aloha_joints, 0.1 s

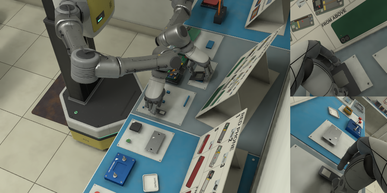R joints 89 69 -92 99 -106 104 -42, 589 -376 24, 0 -4 -100, -2 -100 4, 10, tips 17 32 122, 18 69 124, 7 47 80, -11 44 71. L joints 75 13 -66 90 35 -96 85, 686 -128 19, 1 1 -100, -100 -4 -1, 35, tips 14 -25 133, 26 -80 136, 7 -73 134, -11 -45 61. Torso joints 581. Camera 1024 -1226 1292, -31 55 -78, 91 42 -7
[1.306, 0.222, -1.151, 1.574, 0.614, -1.676, 1.489, 0.34, 0.014, -0.025, 0.133, 0.026, -0.080, 0.136, 0.007, -0.073, 0.134, -0.011, -0.045, 0.061, 1.556, 1.198, -1.602, 1.734, -1.855, 1.813, -0.733, 0.09, 0.017, 0.032, 0.122, 0.018, 0.069, 0.124, 0.007, 0.047, 0.080, -0.011, 0.044, 0.071, 0.581]

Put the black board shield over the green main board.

[1.312, 0.210, -1.154, 1.552, 0.614, -1.666, 1.485, 0.17, 0.014, -0.032, 0.132, 0.025, -0.069, 0.134, 0.007, -0.070, 0.134, -0.011, -0.046, 0.060, 1.555, 1.199, -1.602, 1.732, -1.855, 1.811, -0.735, 0.09, 0.017, 0.032, 0.123, 0.018, 0.069, 0.124, 0.007, 0.047, 0.080, -0.011, 0.043, 0.072, 0.581]
